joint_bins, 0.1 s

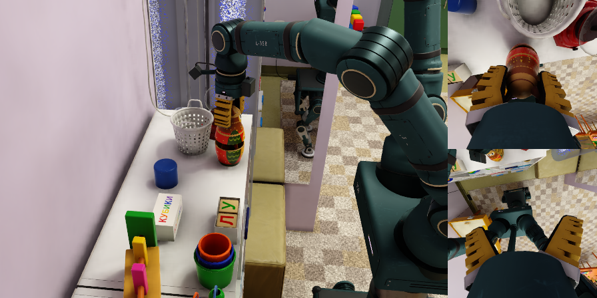R joints -23 4 13 73 -19 114 30, 369 -137 417, 0 0 -100, 0 -100 0, 87. L joints -22 37 15 82 -27 76 24, 539 -43 133, 0 1 -100, -34 -94 -1, 47. Torso joints 187. Camera 466 868 679, 8 -81 -58, -99 -10 1

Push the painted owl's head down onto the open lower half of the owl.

128 128 128 128 128 128 128 254 130 128 129 131 127 126 129 111 128
